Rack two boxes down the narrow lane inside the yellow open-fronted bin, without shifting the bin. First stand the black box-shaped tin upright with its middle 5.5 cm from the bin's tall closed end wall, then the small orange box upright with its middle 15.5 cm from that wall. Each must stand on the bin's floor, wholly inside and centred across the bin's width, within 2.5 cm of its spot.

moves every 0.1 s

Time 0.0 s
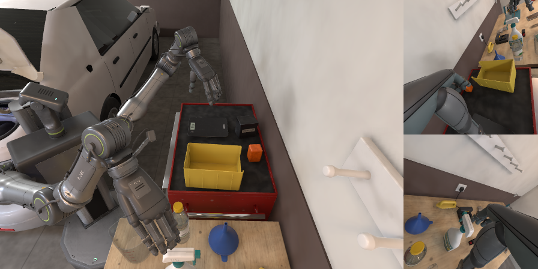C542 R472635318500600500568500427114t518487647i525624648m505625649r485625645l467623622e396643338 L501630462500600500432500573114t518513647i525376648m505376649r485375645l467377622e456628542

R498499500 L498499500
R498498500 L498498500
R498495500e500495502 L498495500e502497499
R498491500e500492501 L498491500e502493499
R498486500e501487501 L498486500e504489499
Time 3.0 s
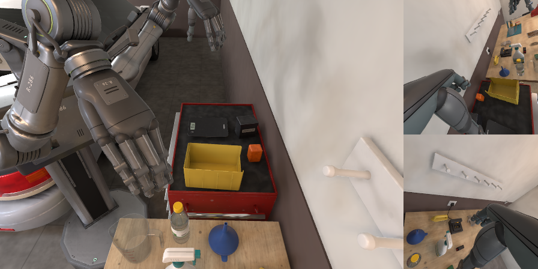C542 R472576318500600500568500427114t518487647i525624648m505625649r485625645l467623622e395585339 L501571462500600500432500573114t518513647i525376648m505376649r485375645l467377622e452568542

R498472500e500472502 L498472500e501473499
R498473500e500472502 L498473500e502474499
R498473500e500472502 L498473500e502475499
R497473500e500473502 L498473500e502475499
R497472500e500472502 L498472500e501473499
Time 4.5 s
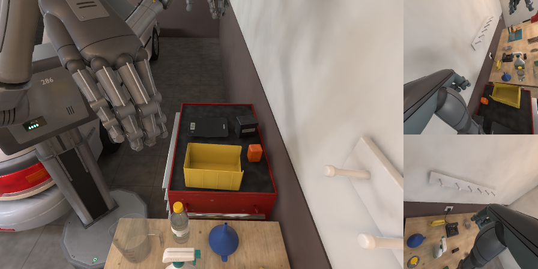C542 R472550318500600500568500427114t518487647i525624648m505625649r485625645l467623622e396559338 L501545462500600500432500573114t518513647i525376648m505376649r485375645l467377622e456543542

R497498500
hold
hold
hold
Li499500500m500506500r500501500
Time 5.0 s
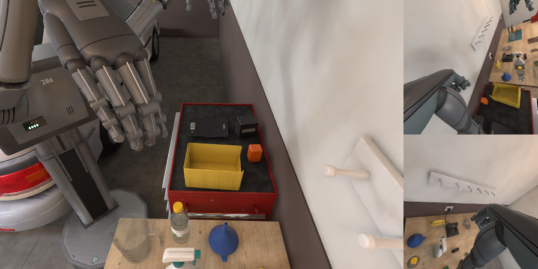C542 R472550318500600500568500427114t518487647i525624648m505625649r485625645l467623622e396558338 L501545462500600500432500573114t518513647i525376648m505376649r485375645l467377622e456543542

Li497500500m500534495r500521501l500506503
Li495500500m501563470r501556487l503537507
Li494500500m502559449r503572452l508570486
Lm503533449r503549440l508566452
Lr502518456l504533446
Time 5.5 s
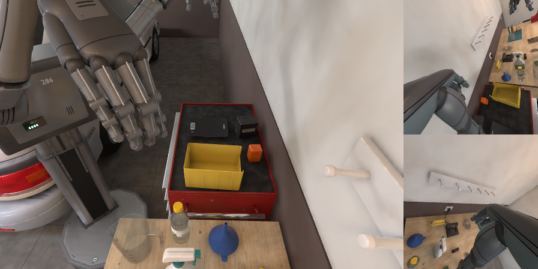C542 R472550318500600500568500427114t518487647i525624648m505625649r485625645l467623622e396558338 L501545462500600500432500573083t518513647i518377648m507447594r488452591l475455593e456543542

Lr501502484l501505468
Lm500501497l499497490
Lr500499494l501499495
Lm500500499
hold
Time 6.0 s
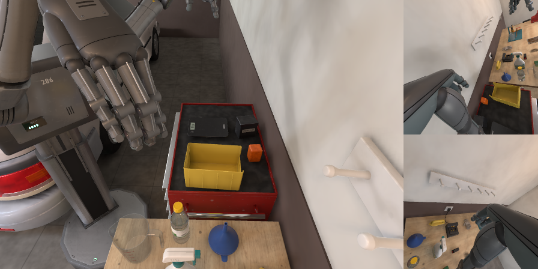C542 R472550318500600500568500427114t518487647i525624648m505625649r485625645l467623622e396558338 L501545462500600500432500573083t518513647i518376648m507448589r488452579l475453571e456543542

Lr500500499
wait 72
L506506497500503500500t500498501i500508502
L516514494501507500500t500494501i500510502
L529527491501511501500t500491501i500509501
L538536489502514502500t500489501i500505500
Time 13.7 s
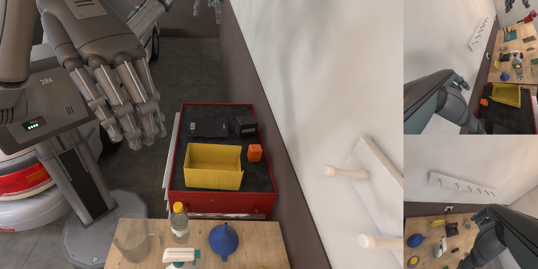C542 R472550318500600500568500427114t518487647i525624648m505625649r485625645l467623622e396558338 L507551460499600501438499579071t518506648i518387649m507448588r488452579l475453571e460546541

L540541490501514502500t500493501i500501500
L537539493500512501500t500498501i500506501m500500499r500500499l500500499
L531536495499511501500t500507499i500502500m499500500r499500500l500501500e520520493
L527535498500509500500t500502499m500500501r499500500e514515495
L524534500500508500500m500500501r500500501e518523494
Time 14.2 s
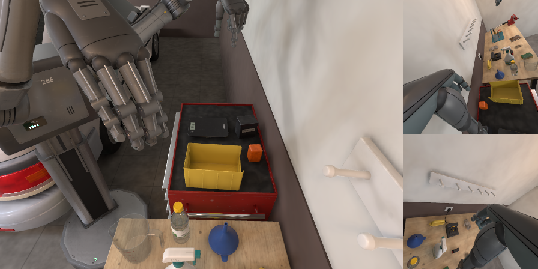C542 R472550318500600500568500427114t518487647i525624648m505625649r485625645l467623622e396558338 L524568457496600502453496588067t518504649i518390649m507448589r488452578l475454571e469553537

L523534500499508499500t500499499
L525538501499508500500t500499499
L528544503499508500500t500497500
L529550505499508500500t500498500
L529554508499508499500t500490501i500511501m500500497r500500498l500499498
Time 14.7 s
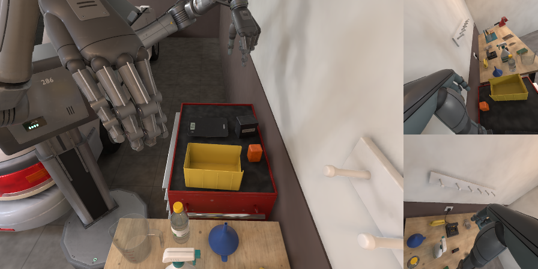C542 R472550318500600500568500427114t518487647i525624648m505625649r485625645l467623622e396558338 L537586457496600501464498593064t518501648i518390649m507448589r488452579l475454571e476566535

L528557511499507498500t500499500i500499500m500500499r500500499l500499500
L527559513499507498500
L525560515499506498500t500503499i500494499m500500501r500500501
L523561516499506498500m500500501
L522561517499505498500
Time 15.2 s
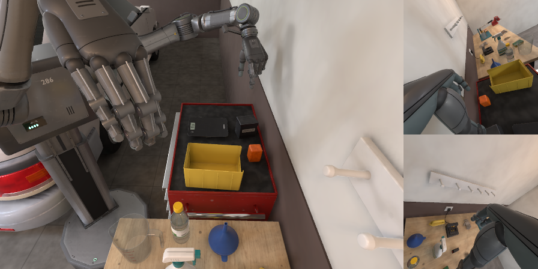C542 R472550318500600500568500427114t518487647i525624648m505625649r485625645l467623622e396558338 L549613463497600500474500597063t518499648i518389649m507448588r488452579l474453571e480578536

L519561518499504498500
L516562520500503498500
L514562521500503498500
L512562520500503498500
L510563520500503498500
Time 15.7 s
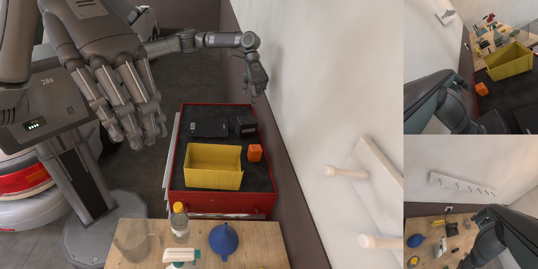C542 R472550318500600500568500427114t518487647i525624648m505625649r485625645l467623622e396558338 L557640471499600499479501598063t518499648i518389649m507448588r488452579l474453571e482595536

L508560517501502498500
L506555513501502499500
L504543508
L502532503501501500500
L500518500
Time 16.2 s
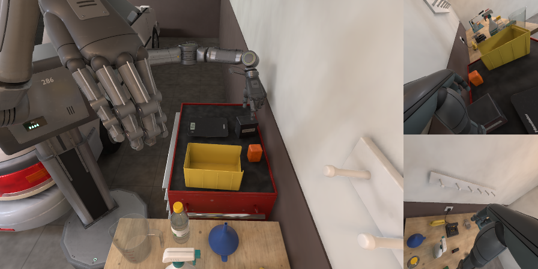C542 R472550318500600500568500427114t518487647i525624648m505625649r485625645l467623622e396558338 L561661475500600499482501598063t518499648i518389649m507448588r488452579l474453571e482610535

hold
hold
hold
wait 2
L497498501
L496497501
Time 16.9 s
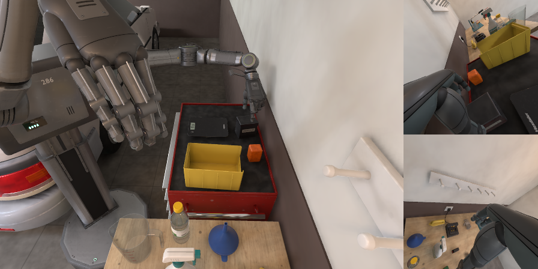C542 R472550318500600500568500427114t518487647i525624648m505625649r485625645l467623622e396558338 L561663475500600500482500598063t518499648i518389649m507448588r488452579l474453571e482612534

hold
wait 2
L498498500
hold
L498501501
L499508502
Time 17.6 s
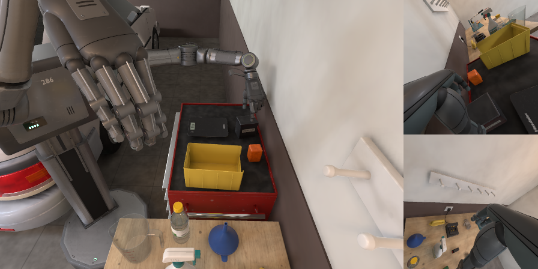C542 R472550318500600500568500427114t518487647i525624648m505625649r485625645l467623622e396558338 L560663475500600500482500598063t518499648i518389649m507448588r488452579l474453571e482611535

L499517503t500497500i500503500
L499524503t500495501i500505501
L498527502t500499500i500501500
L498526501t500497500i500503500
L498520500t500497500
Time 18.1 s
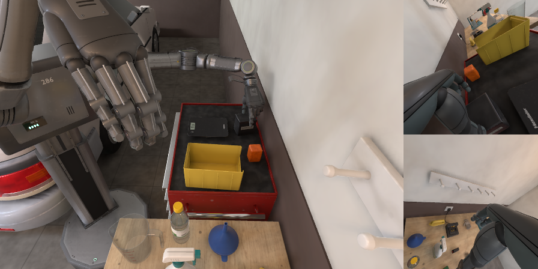C542 R472550318500600500568500427114t518487647i525624648m505625649r485625645l467623622e396558338 L561671476500600501482499598062t518500647i518394649m507448588r488452579l474453571e482617534

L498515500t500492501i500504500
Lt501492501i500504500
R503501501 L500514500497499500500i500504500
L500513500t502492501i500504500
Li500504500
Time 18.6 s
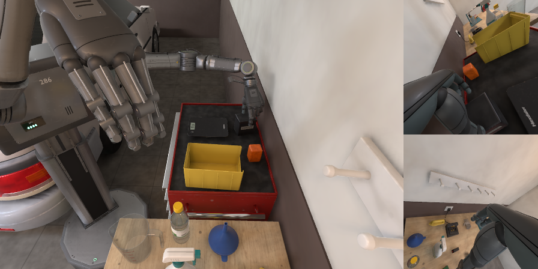C542 R471550318500600500568500427114t518487647i525624648m505625649r485625645l467623622e396558339 L560672477500600504481496598058t517500647i518400649m507448588r488452579l474453571e482619532

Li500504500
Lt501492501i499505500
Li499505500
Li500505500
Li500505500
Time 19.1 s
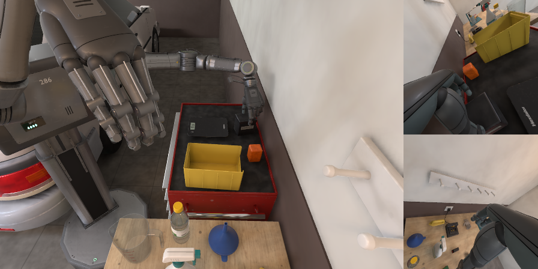C542 R471550318500600500568500427114t518487647i525624648m505625649r485625645l467623622e396558339 L560672477500600504481496598054t516499647i518407649m507448588r488452579l474453571e482619532

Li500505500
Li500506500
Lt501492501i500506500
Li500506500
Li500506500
